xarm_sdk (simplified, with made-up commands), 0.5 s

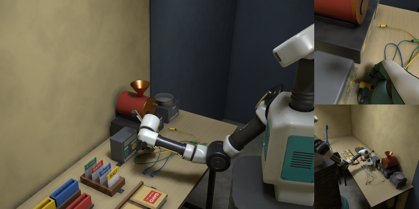R 577 -321 861, 50 11 -86, -39 -86 -34, 3, tips 18 34 106, 19 58 108, 6 45 64, -10 43 57, -21 42 52. Base. Camera 224 895 1782, 19 -86 -47, -98 -22 0
arm.set_servo_cartesian([577.4, -321.2, 860.6, -158.3, -22.6, -33.1])
arm.set_gripper_position(23)
arm.move_thumb(17.7, 33.7, 106.2)
arm.move_index(18.6, 58.0, 108.2)
arm.move_middle(6.2, 44.7, 64.4)
arm.move_ring(-10.0, 42.8, 56.9)
arm.move_little(-21.4, 41.7, 51.7)
base.move(0.0, 0.0, 0.0)

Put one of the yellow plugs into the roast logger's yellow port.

arm.set_servo_cartesian([584.8, -324.0, 861.0, -158.3, -22.1, -34.0])
arm.set_gripper_position(0)
arm.move_thumb(17.8, 35.9, 104.9)
arm.move_index(18.5, 54.6, 106.8)
arm.move_middle(6.3, 44.7, 63.8)
arm.move_ring(-10.1, 42.7, 56.0)
arm.move_little(-21.6, 41.6, 51.0)
base.move(0.1, 0.0, 0.0)
